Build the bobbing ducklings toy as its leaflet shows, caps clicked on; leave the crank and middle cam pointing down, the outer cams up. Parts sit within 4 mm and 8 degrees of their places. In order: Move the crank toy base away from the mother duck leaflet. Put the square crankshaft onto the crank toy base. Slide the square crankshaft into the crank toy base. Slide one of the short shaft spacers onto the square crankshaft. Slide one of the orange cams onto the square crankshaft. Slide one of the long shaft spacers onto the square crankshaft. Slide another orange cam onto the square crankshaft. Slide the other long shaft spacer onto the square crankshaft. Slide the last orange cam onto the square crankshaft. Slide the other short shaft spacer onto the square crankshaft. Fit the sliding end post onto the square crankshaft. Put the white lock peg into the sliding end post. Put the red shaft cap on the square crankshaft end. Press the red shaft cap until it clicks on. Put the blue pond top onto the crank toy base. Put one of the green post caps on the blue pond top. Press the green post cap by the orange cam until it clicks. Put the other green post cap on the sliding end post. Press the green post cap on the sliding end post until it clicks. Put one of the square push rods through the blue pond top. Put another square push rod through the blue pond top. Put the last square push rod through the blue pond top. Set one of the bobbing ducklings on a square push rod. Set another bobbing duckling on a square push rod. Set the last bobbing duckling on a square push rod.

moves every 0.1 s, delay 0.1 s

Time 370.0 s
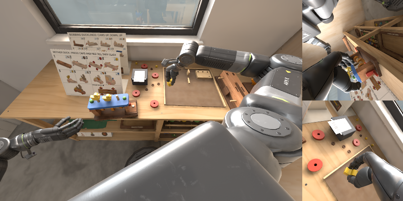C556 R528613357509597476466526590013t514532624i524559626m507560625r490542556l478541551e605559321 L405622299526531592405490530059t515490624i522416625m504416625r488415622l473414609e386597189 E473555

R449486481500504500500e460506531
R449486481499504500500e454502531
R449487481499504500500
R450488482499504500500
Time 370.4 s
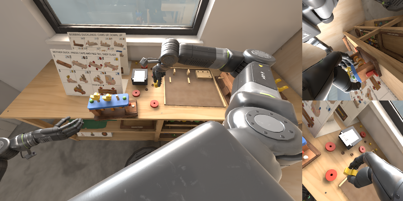C556 R510608350508597475470526592013t514532624i524559626m507560625r490542556l478541551e592560330 L405622299526531592405490530059t515490624i522416625m504416625r488415622l473414609e386597189 E473555

R449488481500504500500
R448489481500504500500
R449490481500505500500
R450492481500505500500
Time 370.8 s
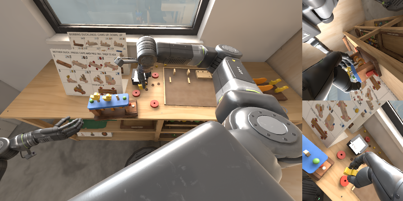C556 R489603343507596474476527593013t514532624i524559626m507560625r490542556l478541551e570561339 L405622299526531592405490530059t515490624i522416625m504416625r488415622l473414609e386596189 E473555

R449494481500506500500e441495506
R451497482500506500500e446485503
R458500484500506501500e453487499
R467503486500506501500e462489497
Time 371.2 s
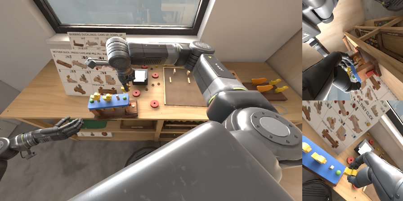C556 R466601334505596474485527595013t514532624i524559626m507560625r490542556l478541551e542558342 L405622299526531592405490530059t515490624i522416625m504416625r488415622l473414609e387597189 E473555

R479504491500505501500e474491497
R489503495e485491498
R496501498
R500500499500500500500
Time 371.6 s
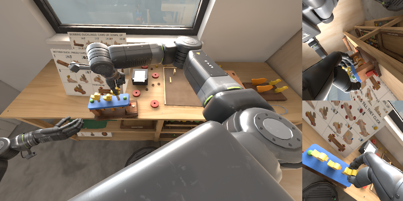C556 R458603331503596473490527596013t514532624i524559626m507560625r490542556l478541551e535555341 L405623299526531592405490530059t515490624i522416625m504416625r488415622l473414609e387597189 E473555

R501499500
hold
hold
hold
Rt503515496r500501500
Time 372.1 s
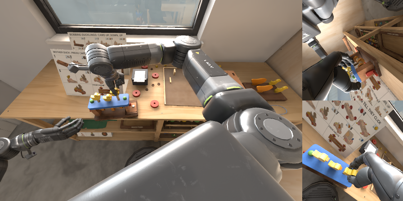C556 R457603331503596473490527596013t514532624i524559626m507560625r490542556l478541551e535555341 L405623299526531592405490530059t515490624i522416625m504416625r488415622l473414609e387597189 E473555

R503499500
R504499500
hold
hold
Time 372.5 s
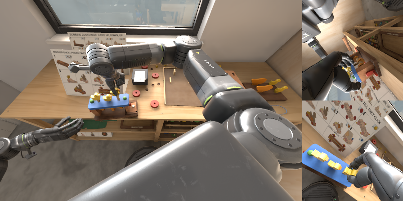C556 R458603331503596473490527596013t515532624i524559626m507560625r490543556l478541551e535555341 L405623299526531592405490530059t515490624i522416625m504416625r488415622l473414609e387597189 E473555

hold
R501499499502501501500
R501499498504501501500
R502498498508502502500
R503497497510502503500
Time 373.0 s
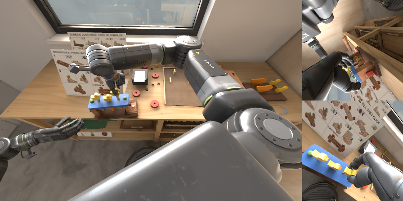C556 R458603331502597477491523597013t515532624i524559626m507560625r490543556l478541551e535555341 L405623299526531592405490530059t515490624i522416625m504416625r488415622l473414609e387597189 E473555

R502497497509502503500
R502498498506501502500
hold
hold
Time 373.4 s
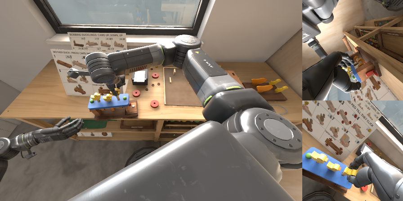C556 R458602331498599487492512599013t515532624i524559626m507560625r490543556l478541551e534554341 L405623299526531592405490530059t515490624i522416625m504416625r488415622l473414609e387597189 E473555

hold
R501500500
R501502500
R501505500
R501506500
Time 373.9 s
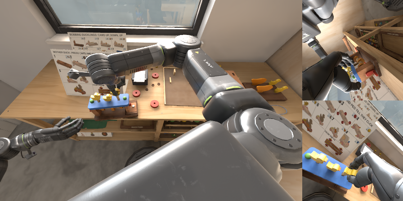C556 R458603331498599488492512599013t515532624i524559626m507560625r490543556l478541551e534555341 L405623299526531592405490530059t515490624i522416625m504416625r488415622l473414609e387597189 E473555

R501506500
R501505500t501515496
R501504500
R501503500
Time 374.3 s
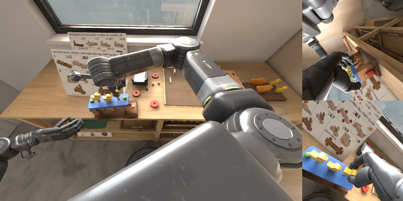C556 R458606331498599488492512599013t515532624i524559626m507560625r490543556l478541551e534556341 L405623299526531592405490530059t515490624i522416625m504416625r488415622l473414609e387597189 E473555

hold
hold
hold
R501500500
R501501500t501511497i499493498m499495499
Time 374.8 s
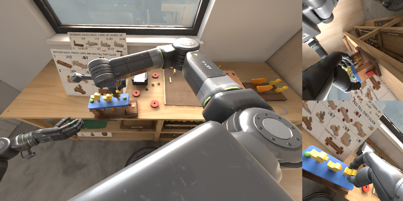C556 R458607331498599488492512599013t515532625i524559626m507560625r490543556l478541551e534557341 L405623299526531592405490530059t515490624i522416625m504416625r488415622l473414609e387597189 E473555

R501503500t500504499i500498499m500498499
R501504500t500499500i500501500m500501500
R501503500t500499500i500501500
R501502500t500498500i499502500m500502500
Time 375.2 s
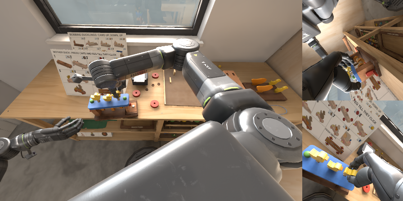C556 R458608331498599488492512599015t514531625i524560626m507561626r490543556l478541551e534558341 L405623299526531592405490530059t515490624i522416625m504416625r488415622l473414609e387597189 E473555

R501500500t500498500i500502500m500502500
R502497500t500494500i500507500m500505500r500499501l500499501
R502490500i500508500m500506500r500499502l500499504
R503485500m500505499r500498506l500499503
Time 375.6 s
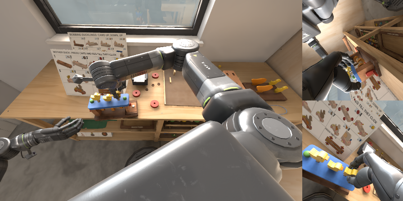C556 R458608331498599488492512599020t514528625i524563626m507564626r490543556l478541551e534558341 L405623299526531592405490530059t515490624i522416625m504416625r488415622l473414609e387597189 E473555

R508480502t501499499i500503499r500499504l501499506e506486502
R514477505t501500500r500497504e512477503
R523477509r500499505l501499504e523474504
R530479512l500500502e533479504
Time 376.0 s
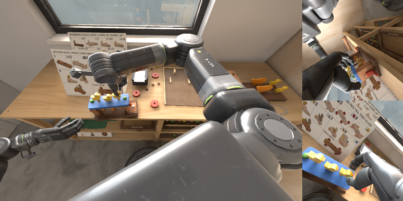C556 R461600332498599488492512599029t515524624i524569625m507569625r490540562l479539558e540549342 L405623299526531592405490530059t515490624i522416625m504416625r488415622l473414609e387597189 E473555

R536480514e538486502
R538482514l500500501e540490500
R536483514r500500501
R532485512
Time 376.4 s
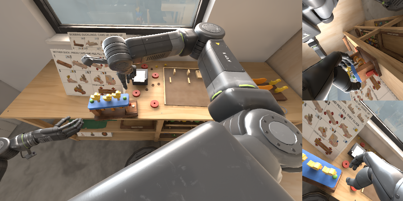C556 R473593337498599488492512599030t515524625i524569625m507569625r490540565l479539559e552545343 L405622299526531592405490530059t515490624i522416625m504416625r488415622l473414609e386597189 E473555

R524488509
R516493506
R508496503
R503498501
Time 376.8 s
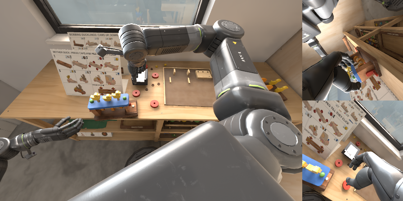C556 R484588341498599488492512599030t515524625i524569625m507569625r490540566l479539560e564544342 L405623299526531592405490530059t515490624i522416625m504416625r488415622l473414609e386597189 E473555

hold
hold
hold
hold
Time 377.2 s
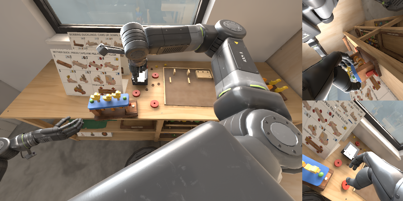C556 R484588342498599488492512599030t515524625i524569625m507569625r490540566l479539560e564544341 L405623299526531592405490530059t515490624i522416625m504416625r488415622l473414609e386597189 E473555

hold
hold
hold
hold
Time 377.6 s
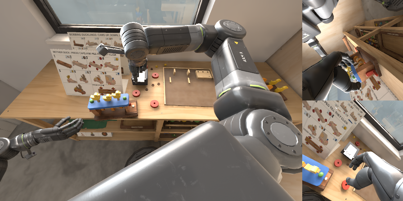C556 R484588342498599488492512599030t515524625i524569625m507569625r490540566l479539560e564544341 L405623299526531592405490530059t515490624i522416625m504416625r488415622l473414609e386597189 E473555

done
